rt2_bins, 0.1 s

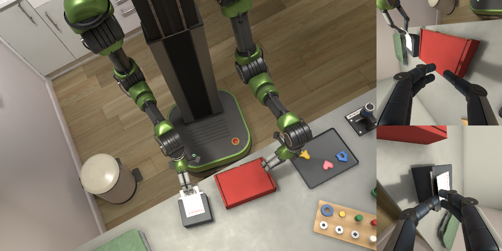R 517 -155 920, 85 -4 -53, 53 -3 85, 0, tips 0 -6 145, 12 6 147, -12 7 147. L 547 175 974, 12 -69 -71, -13 70 -70, 14, tips 0 16 145, 12 -15 147, -12 -15 146. Base. Camera 905 1 2394, -41 -5 -91, 28 94 -17

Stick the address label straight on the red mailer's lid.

0 128 128 137 128 128 128 255 128 128 128 128 128 128 128 128 128 128 128 128 128 128 128 226 128 128 128 128 128 128 128 128 128 128 128 128
